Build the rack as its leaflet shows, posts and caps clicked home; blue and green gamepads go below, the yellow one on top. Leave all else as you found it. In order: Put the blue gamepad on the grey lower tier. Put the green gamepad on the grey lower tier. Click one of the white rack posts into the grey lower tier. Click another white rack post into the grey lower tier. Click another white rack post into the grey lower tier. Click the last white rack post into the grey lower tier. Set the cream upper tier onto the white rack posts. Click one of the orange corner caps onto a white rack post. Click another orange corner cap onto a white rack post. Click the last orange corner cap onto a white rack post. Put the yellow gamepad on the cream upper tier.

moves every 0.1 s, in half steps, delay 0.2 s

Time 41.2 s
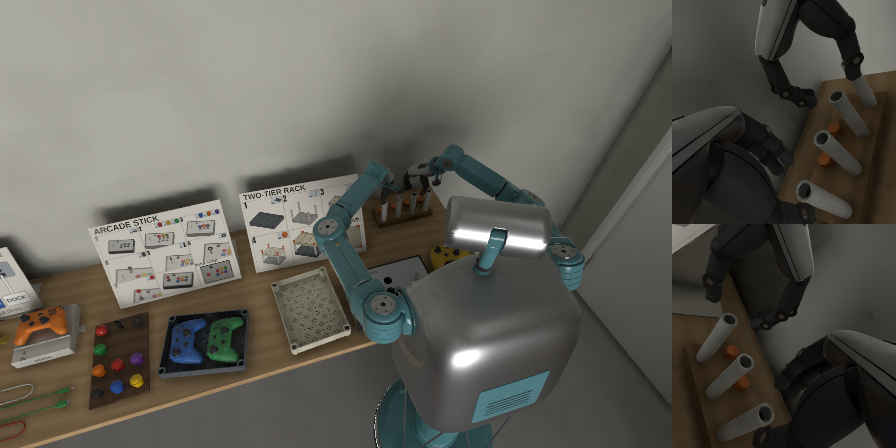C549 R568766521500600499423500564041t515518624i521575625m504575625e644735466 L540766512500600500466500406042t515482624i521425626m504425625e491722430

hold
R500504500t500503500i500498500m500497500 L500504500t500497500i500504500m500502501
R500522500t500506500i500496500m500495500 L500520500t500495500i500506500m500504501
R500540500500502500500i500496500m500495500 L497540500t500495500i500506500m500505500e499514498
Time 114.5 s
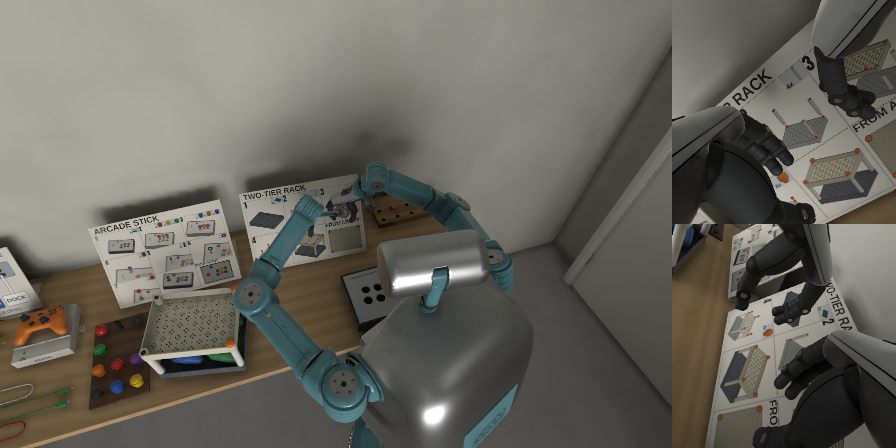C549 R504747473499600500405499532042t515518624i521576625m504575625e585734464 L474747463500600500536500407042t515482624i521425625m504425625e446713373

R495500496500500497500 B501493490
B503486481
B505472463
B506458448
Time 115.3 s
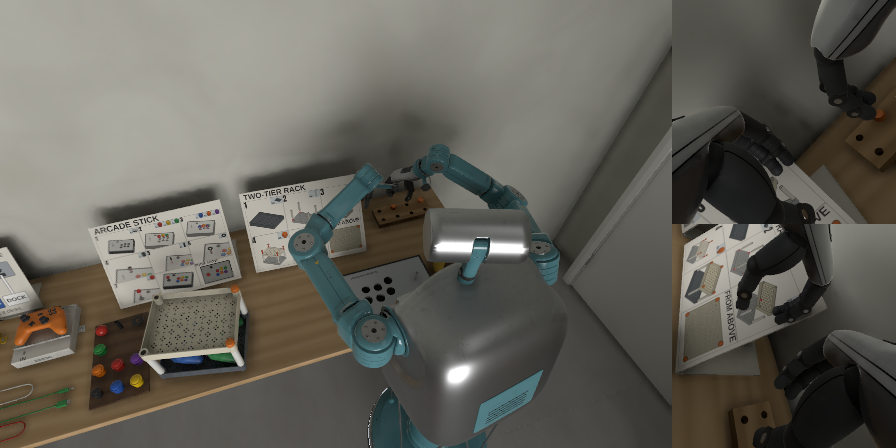C549 R555747498500600500415500552042t515518624i521576625m504575625e631734470 L524747494501600500515500401042t515482624i521425625m504425625e476714411

B503474467
B501488485
L493500497
hold
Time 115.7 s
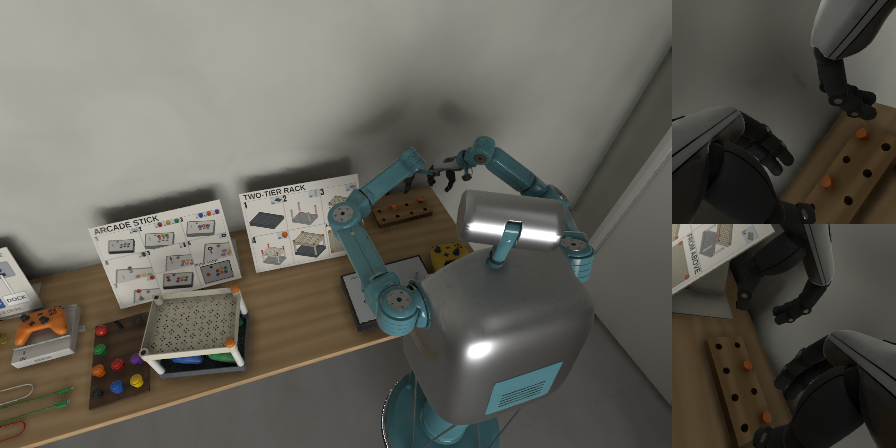C549 R588748508500600500422500563042t515518624i521576625m504575625e665734470 L557747508500600500502500400042t515482624i521425625m504425625e502713436

hold
hold
hold
hold
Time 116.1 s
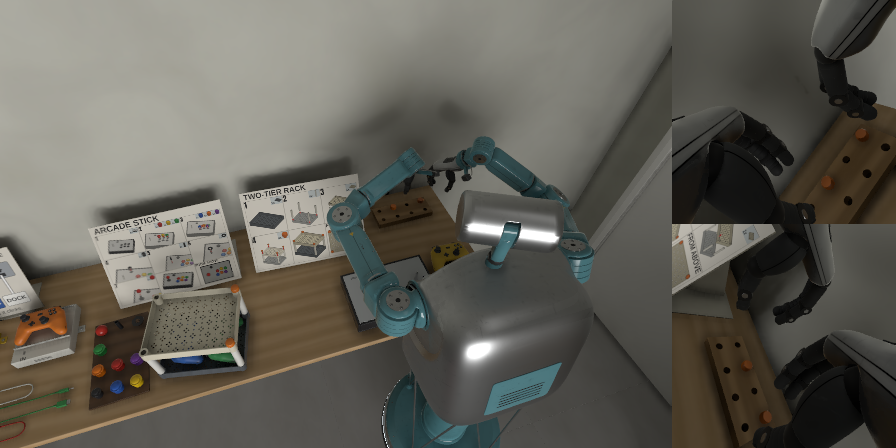C549 R586747507500600500422500563042t515518624i521576625m504575625e664734470 L555747508501600500502500400042t515482624i521425625m504425625e501713435

R495524521 L498524514
R490550544 L494550529
R483574563 L490576544
R480584573501502502500 L488590552500502500500
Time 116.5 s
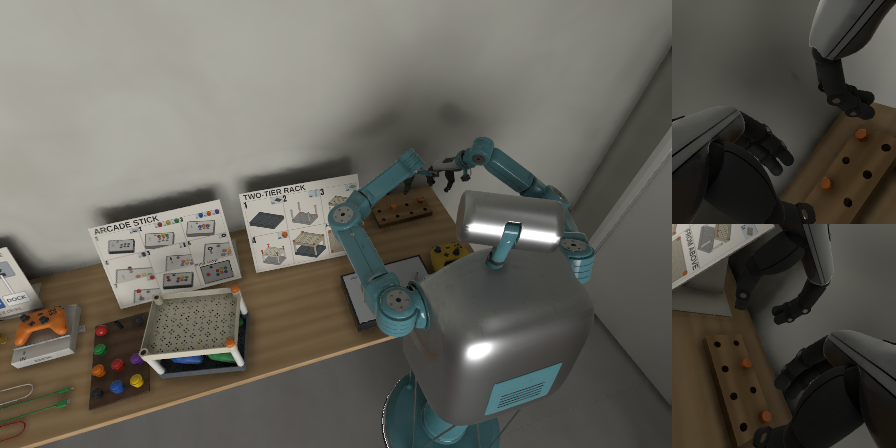C549 R586751510500600500422501563042t515518624i521576625m504575625e664735470 L555750510501600500502500400042t515482624i521425625m504425625e502714435

R482590579 L489598557
R482592579 L489598557501502502500
R481592574 L487596551
R485590565 L490590541
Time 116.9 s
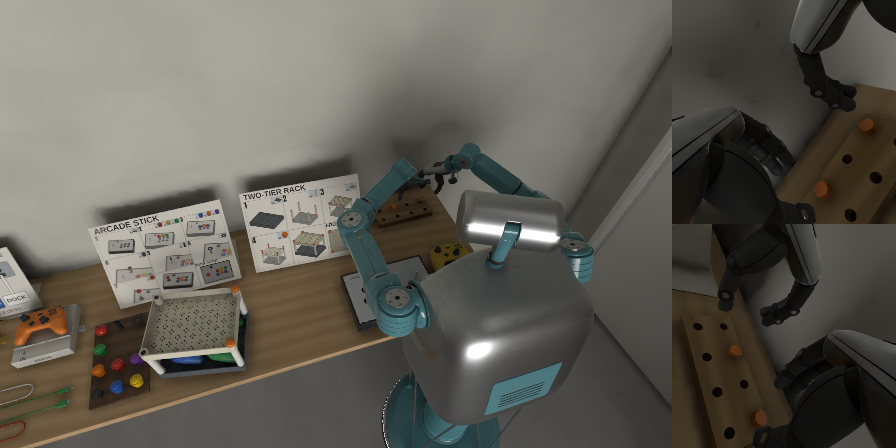C549 R581771527500600499423501563042t515518624i521576625m504575625e654741469 L552771522500600499501499400042t515482624i521425625m504425625e510726438

R489576540503502500500 L496574525
R496560515 L500556510
R500534503 L500530503
L500512500
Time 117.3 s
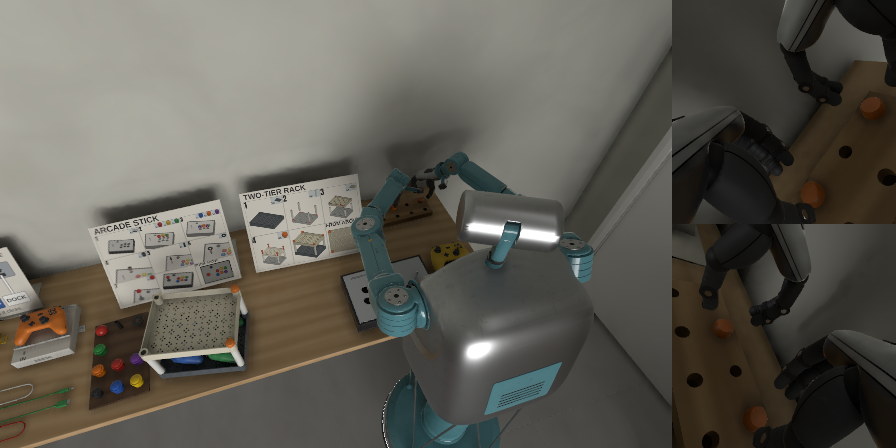C549 R579787536500600500423500564042t515518624i521576625m504575625e646744469 L551787528500600500501500400042t515482624i521425625m504425625e519732438

hold
hold
hold
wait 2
R497500500 L499500498
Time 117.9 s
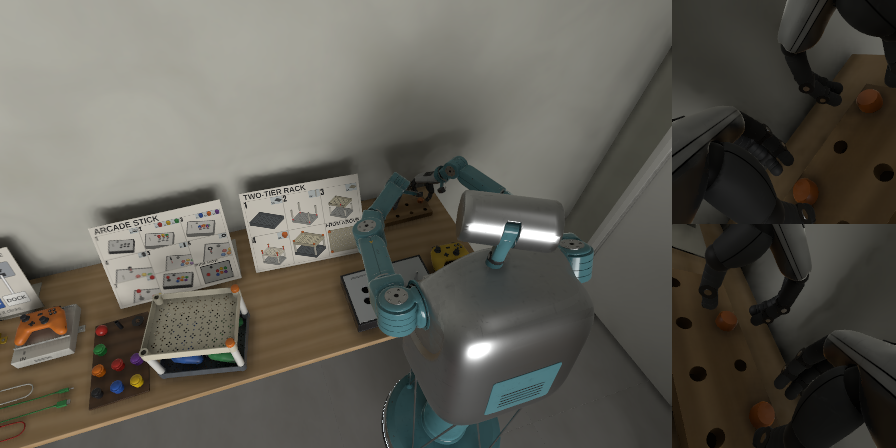C549 R579789536500600500423500564042t515518624i521576625m504575625e646745468 L551789528500600500501500400042t515482624i521425625m504425625e519733438

Le497492502
hold
L498498501
hold
R500510500t500505500i500495500m500495500 L498510501t500495500i500504500m500505500
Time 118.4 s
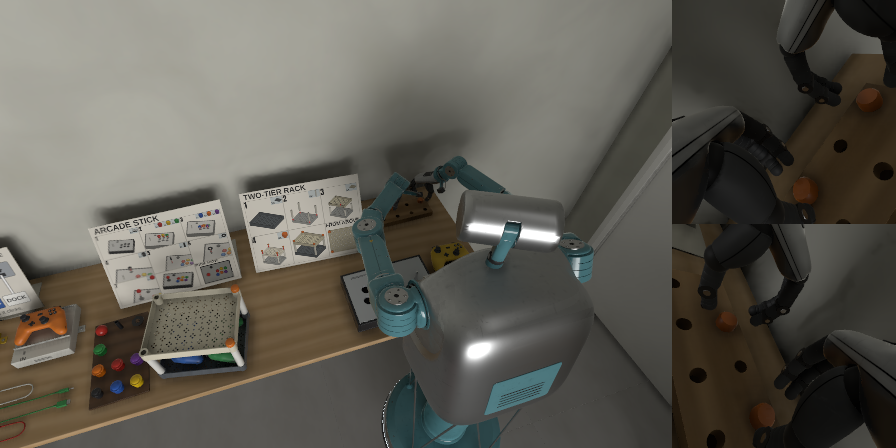C549 R579789536500600500423500564042t515518624i521576625m504575625e645745468 L551789528500600500501500400042t515482624i521425625m504425625e519732438

R501530502 L500528503498502501500
R503534500t500505500i500495500m500495500 L501532502t500495500i500504500m500505500
R502520499t500504500i500495500m500495500 L500518500t500496500i500504500m500505500
Rt500504500i500495500m500495500 Lt500496500i500504500m500505500
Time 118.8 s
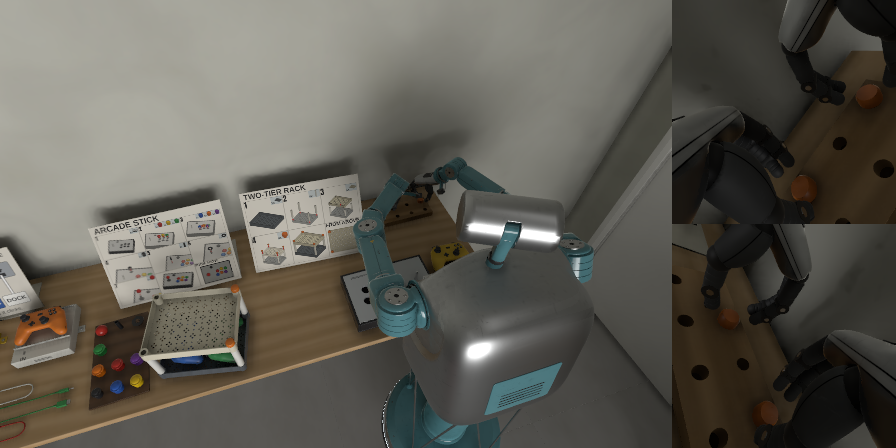C549 R579791537500600500423500564035t515522624i521572625m504571625e645746468 L550791528500600500500500400035t515479624i521428625m504429625e520733438

Rt500505500i500495500m500495500 Lt500496500i500504500m500505500
Rt501505500i500495500m500495500 Lt500496500i500504500m500505500
Rt501506500i500495500m500495500 Lt500496500i500504500m500505500
R498502501t500506500i500495500m500495500 Lt500496500i500504500m500505500
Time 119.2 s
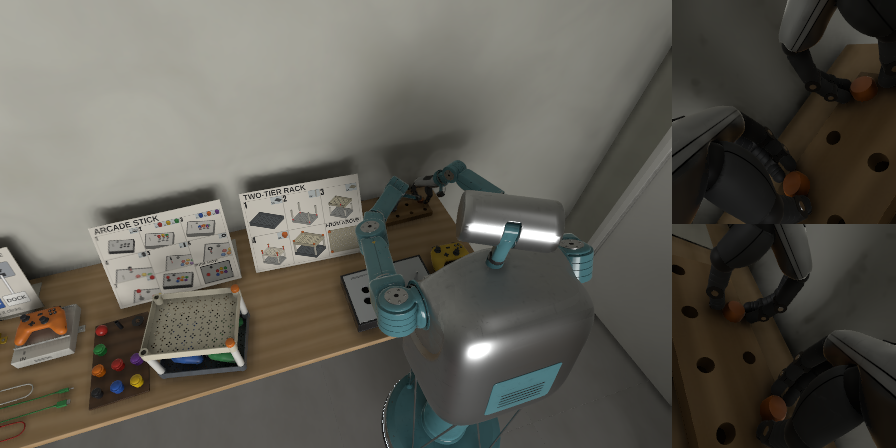C549 R579794536500600500423500564025t515525625i521566625m504565625e645747467 L550794528500600500500500400025t515474624i521433625m504435625e521734438

Rt500502500i500499500m500499500 Lt500501500i500499500m500505500
Rt501509497i499495498m500498498 Lt500495498i500502499m500501499
Rt502517495i499491497m500496498 Lt501487496i500506498m500502498
Rt502522493i499487495m500494497 Lt501485496i500508498m500502498
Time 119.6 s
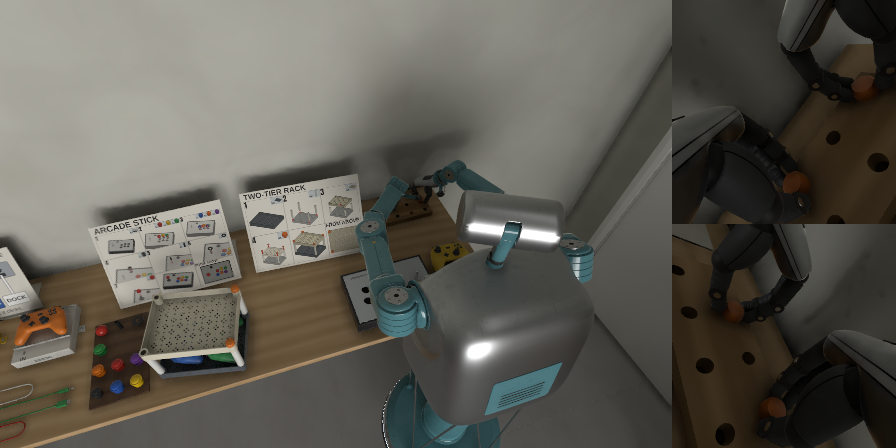C549 R579793536500600500423500564020t515527625i521562626m504561626e645746467 L550794528500600500500500400020t515472625i521436625m504439626e521734438

Rt502520494 Lm501504498
R500492500m501493498 L501488502i499509498
R500474500 L501468502
R500452500500500500500 L500444500m500505498
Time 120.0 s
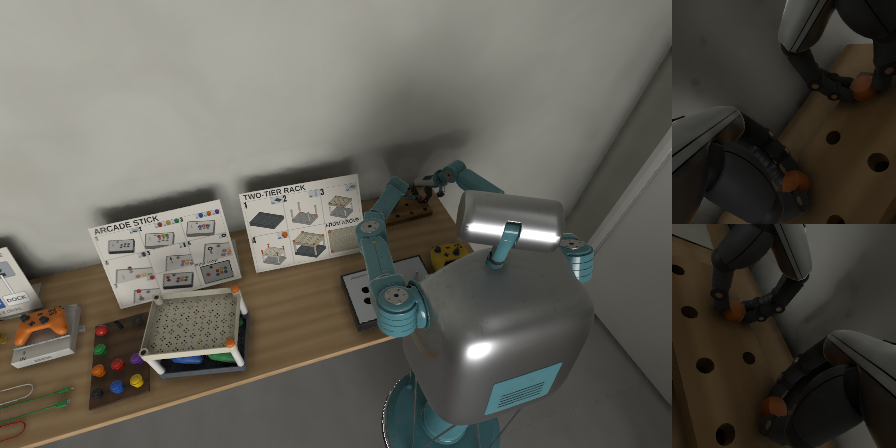C549 R579794536500600500423500564017t515529624i521562625m504561625e645746468 L550793528500600499500499400017t515470624i522436625m504439625e521734438

R500440500 L500426500t501487496i499509497
R500426500 L498408501
R501410502e507456517 L500392500t501486496i499510497
R500398500 L500382500
